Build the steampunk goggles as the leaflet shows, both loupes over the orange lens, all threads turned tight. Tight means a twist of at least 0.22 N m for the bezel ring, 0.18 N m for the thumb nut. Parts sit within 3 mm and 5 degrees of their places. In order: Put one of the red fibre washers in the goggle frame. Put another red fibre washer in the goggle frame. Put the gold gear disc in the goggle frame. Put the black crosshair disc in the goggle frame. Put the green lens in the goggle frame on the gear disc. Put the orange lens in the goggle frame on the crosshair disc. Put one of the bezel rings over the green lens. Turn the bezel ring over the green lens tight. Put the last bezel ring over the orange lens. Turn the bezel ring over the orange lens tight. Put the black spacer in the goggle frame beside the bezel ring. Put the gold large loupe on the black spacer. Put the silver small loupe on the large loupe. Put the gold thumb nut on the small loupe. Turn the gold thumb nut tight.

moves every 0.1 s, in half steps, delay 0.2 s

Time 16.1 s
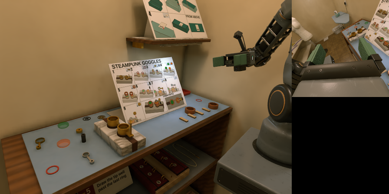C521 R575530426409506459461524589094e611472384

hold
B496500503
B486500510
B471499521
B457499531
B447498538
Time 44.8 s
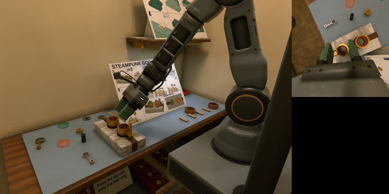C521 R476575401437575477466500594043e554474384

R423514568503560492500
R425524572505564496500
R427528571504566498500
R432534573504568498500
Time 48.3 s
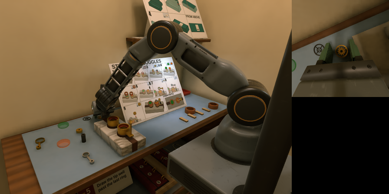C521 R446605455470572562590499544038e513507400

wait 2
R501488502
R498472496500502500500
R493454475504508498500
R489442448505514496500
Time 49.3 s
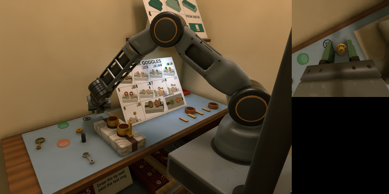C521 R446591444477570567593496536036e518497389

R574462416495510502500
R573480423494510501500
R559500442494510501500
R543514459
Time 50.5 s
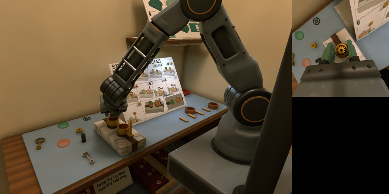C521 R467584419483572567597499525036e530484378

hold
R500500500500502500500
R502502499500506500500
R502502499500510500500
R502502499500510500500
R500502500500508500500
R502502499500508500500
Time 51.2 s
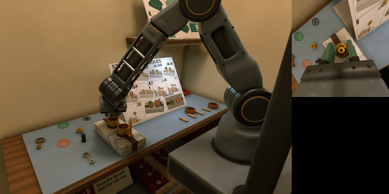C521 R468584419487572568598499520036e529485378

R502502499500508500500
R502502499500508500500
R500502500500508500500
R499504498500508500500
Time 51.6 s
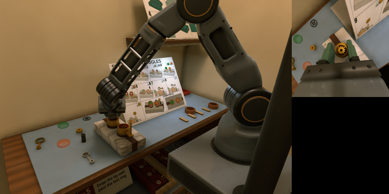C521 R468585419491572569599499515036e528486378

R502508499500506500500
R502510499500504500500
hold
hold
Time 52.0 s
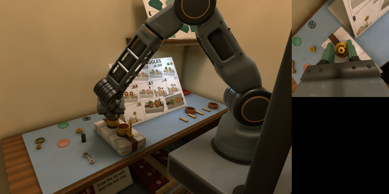C521 R468586419494572569600499510036e526487378

R500500500
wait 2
R500498500
R500496500
R500498500
R500502500
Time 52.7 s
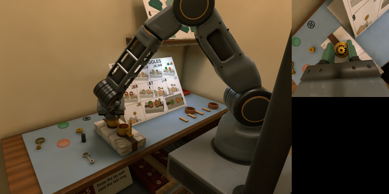C521 R468586419494572569600499509036e526487378

hold
hold
hold
R501498502
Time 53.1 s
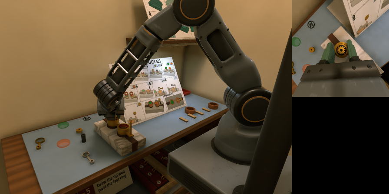C521 R468586419494572569600499509036e526487378

R501496502
R500498500
R500502500
hold
hold
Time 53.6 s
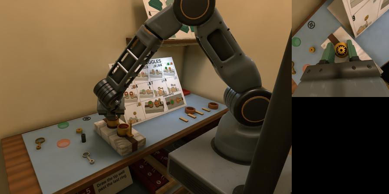C521 R468586419494572569600499509036e526487378

hold
R500500500500500500510
hold
hold
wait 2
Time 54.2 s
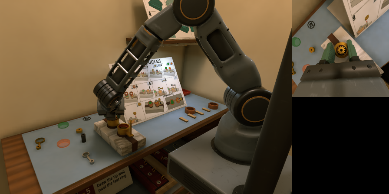C521 R468586419494572569600499509045e526487378

hold
R500494500
R500482500
R487476510499494498500
R462476533497482497500
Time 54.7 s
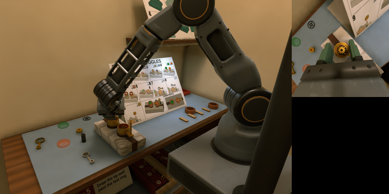C521 R468585419494572569600499509046e527486378

R435488556495470494500
R417506573495460489500
R405526576491454489500
R400542574487452491500
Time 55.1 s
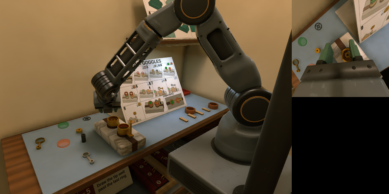C521 R459582427487574566597496524046e525489383

R403548568485452496500
R414550561484450499500
R429546552486456502500
R448540541494466505500
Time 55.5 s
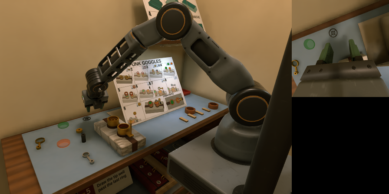C521 R439590442471581551583494555046e516501394

R470536525499478507500
R487530510
R496522502
R500514500
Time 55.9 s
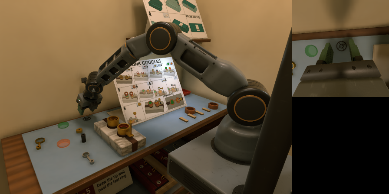C521 R429599449459582540569499572046e512510400

hold
hold
hold
hold
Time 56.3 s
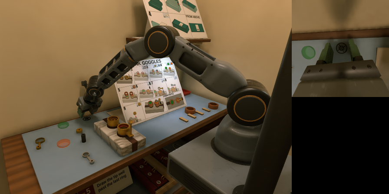C521 R429601449459582540569500572046e512511401

R495510504
R493520508
R494524507
R497518503
hold
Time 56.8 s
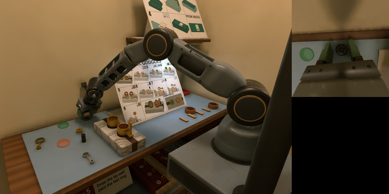C521 R428604450459582540569500572046e510514402

R500504500
hold
hold
R500502500500500500486
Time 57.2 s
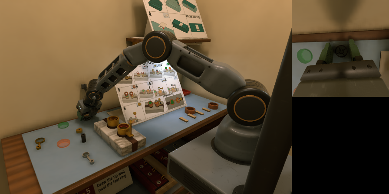C521 R428605451459582540569500572046e510515402

hold
hold
hold
hold
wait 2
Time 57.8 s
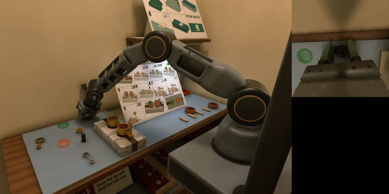C521 R428605450459582540569500572036e510515402

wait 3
R500488500
R501472497500498500500
R505456482502492504500
R514450463502482505500
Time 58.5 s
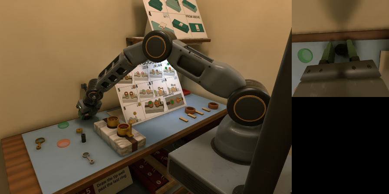C521 R428603450459582540569500572036e511513401

R525446438504472509500
R537446422503462512500
R551450415501454517500
R567452415500450520500
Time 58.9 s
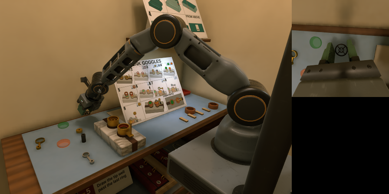C521 R433592439447578533554502584036e519499396

R582450419497444523500
R594446418497440523500
R600452415497440512500
R600462411498442496500
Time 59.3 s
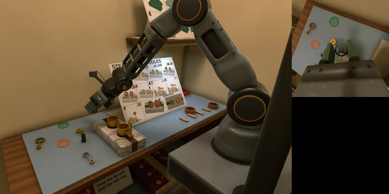C521 R448580422427568508518507598036e535484392

R599478413504448480500
R596490426511458471500
R579504447515468471500
R558516469516478477500
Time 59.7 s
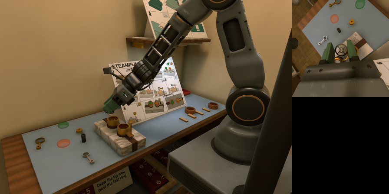C521 R471575402438576483479504598036e551475385

R532524488509490487500
R512522497504498494500
R503516501
R498510501
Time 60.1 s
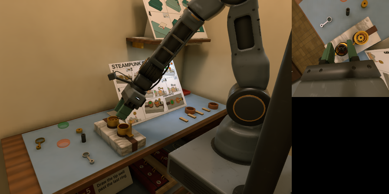C521 R477579399445582484473501596036e554474382

hold
hold
hold
hold
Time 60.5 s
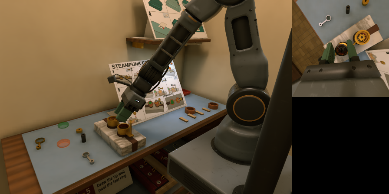C521 R477580400445582484473501596036e553474383

hold
R503510503500504500500
R508520503500508500500
R507528501
R504528500500504500500
R501524502
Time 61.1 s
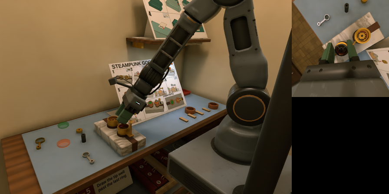C521 R478584400445582486477501597036e551475384

R500518500
R500510500
hold
hold
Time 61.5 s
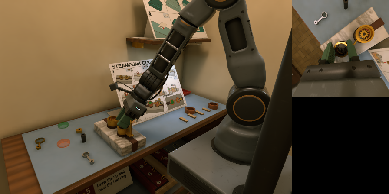C521 R478587400445582487477501597036e548476385

R500500500500500500510
R500500500500500500507
hold
hold
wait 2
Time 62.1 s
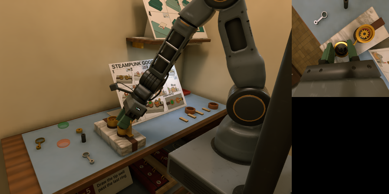C521 R478587400445582487477501597044e548476385

R500494500
R500460500
R492430501
R459440512499500503500
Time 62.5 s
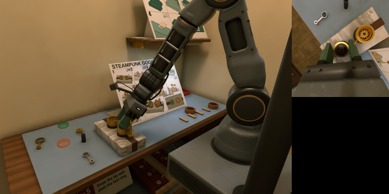C521 R478584400445582486477501597043e550475384

R419474526496498506500
R392508534494498507500
R387522536495500509500
R387526536498500510500
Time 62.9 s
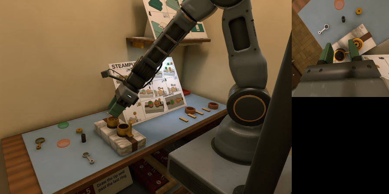C521 R464577405442580484477502597043e546477386

R386524539500500509500
R387528536501502508500
R387532532501504508500
R387534532503502507500
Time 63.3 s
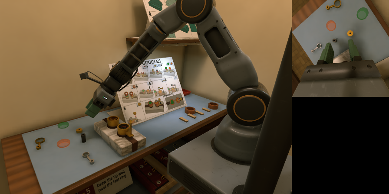C521 R440583412438577484477502597043e529489393

R389532537501502508500
R400528546500500509500
R417526549498500510500
R443528544498498510500
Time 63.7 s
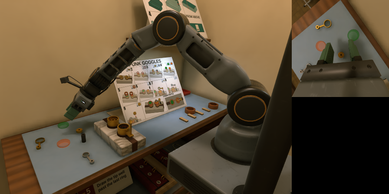C521 R418589420435574485477500597043e514505399

R466532531
R484528518
R494524507499500503500
R498516501
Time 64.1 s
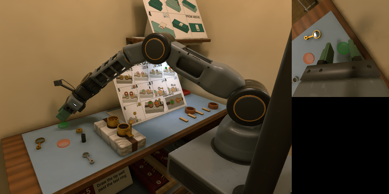C521 R409596427432571483476500597043e509518403

R500510500
hold
hold
hold
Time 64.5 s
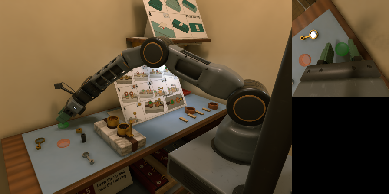C521 R409598427431571483476500597043e509519404

R500500500500500500513
hold
hold
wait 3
R497506499
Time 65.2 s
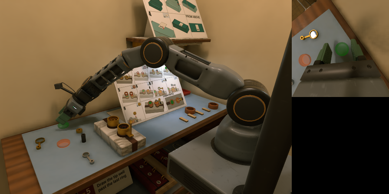C521 R409598427431571483476500597056e509519404

R490518498
R490526498
R496526500
R498516501
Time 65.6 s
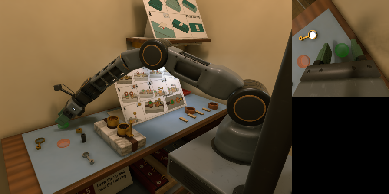C521 R408601427431571483476501597056e507522404

hold
hold
hold
hold
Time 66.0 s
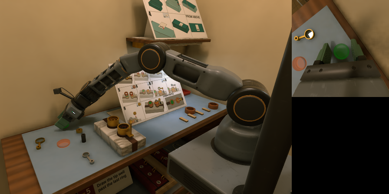C521 R408603427431571483476500597056e507524404

hold
R500500500500500500484
hold
hold
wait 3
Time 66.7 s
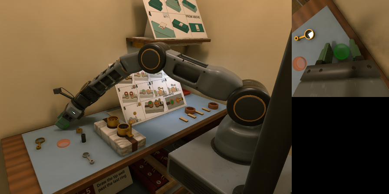C521 R407603427431571483476500597045e507524404

R502492499
R500478500
R512462492502502499500
R534450478504502498500
R561442466505502496500
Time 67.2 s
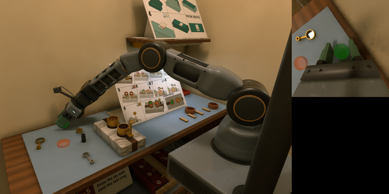C521 R408600427431571483477500597045e508520403

R589444459506500493500
R610450466504498494500
R619450477498494496500
R622450488495490498500
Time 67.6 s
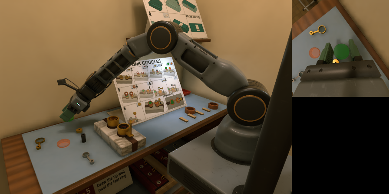C521 R422589420433573487478497597045e519499397

R622456497494490501500
R620466498495492502500
R617482495495492504500
R600498494
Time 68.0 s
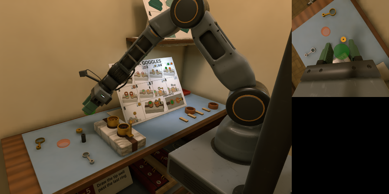C521 R447579417433572481473500596045e536484395

R574512493
R546520495500498500500
R521524497
R504520500
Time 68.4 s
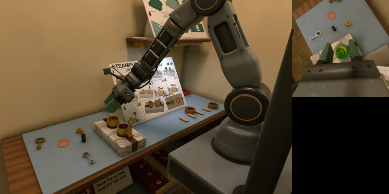C521 R466579415432570478470501595045e544480394

R500514500
R500508500
hold
hold
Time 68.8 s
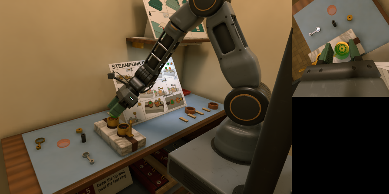C521 R467582415432570478469501595045e543481395

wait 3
R492502497
R487506495
R488512497
R495512498
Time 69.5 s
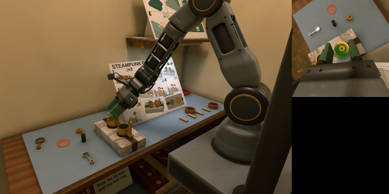C521 R466583415433570478469501595045e542481395

R500514500
R502512499
R500508500
hold
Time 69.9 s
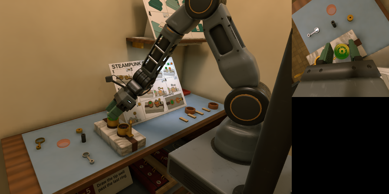C521 R465585415432570478469501595045e540483396

hold
R500500500500500500511
hold
hold
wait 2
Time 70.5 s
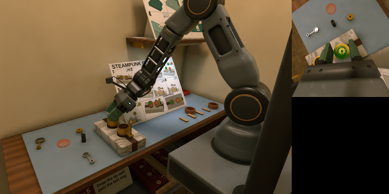C521 R465586415432570478469500595045e539483397

hold
R500498500
R500482500
R495464498500498500500
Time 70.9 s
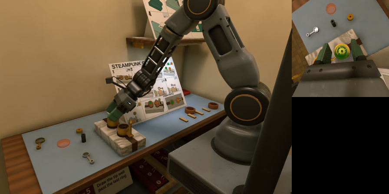C521 R465586415432570478469501595056e540483397

R468464484501486497500
R438480469501472497500
R411506455503462497500
R401524446502454495500
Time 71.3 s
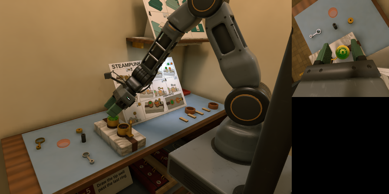C521 R461580412435571474463500593056e539483395

R397532442500452496500
R396534446499452498500
R404536449500456500500
R418536454500462500500
